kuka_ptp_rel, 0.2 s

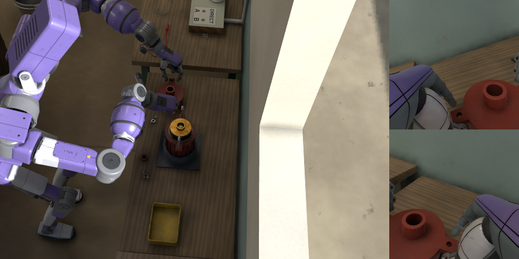R joints 107 9 -86 97 34 -75 99, 540 155 818, 4 35 -94, 100 -2 3, 17, tips 15 25 125, 16 71 125, 6 43 74, -10 40 66. L joints 94 78 -71 108 74 -39 40, 542 295 818, 3 -34 -94, -100 0 -4, 18, tips 15 -24 124, 15 -71 125, 6 -43 74, -10 -40 66. Torso joints 308. Base. Camera 660 -949 2404, -1 54 -84, 100 7 4

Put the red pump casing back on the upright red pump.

R: PTP_REL {A1 0.08, A2 0.00, A3 -1.08, A4 -0.47, A5 -0.16, A6 0.97, A7 0.50}
R: GRIP(0.0)
R: SET_thumb({thumb_x 0.0, thumb_y 5.3, thumb_z 0.1})
R: SET_index({index_x 0.1, index_y -6.9, index_z 0.1})
L: PTP_REL {A1 -0.31, A2 -0.44, A3 -0.27, A4 -0.28, A5 -0.82, A6 -0.04, A7 0.27}
L: GRIP(0.0)
L: SET_thumb({thumb_x 0.0, thumb_y -4.2, thumb_z 0.1})
L: SET_index({index_x 1.1, index_y 5.7, index_z 0.1})
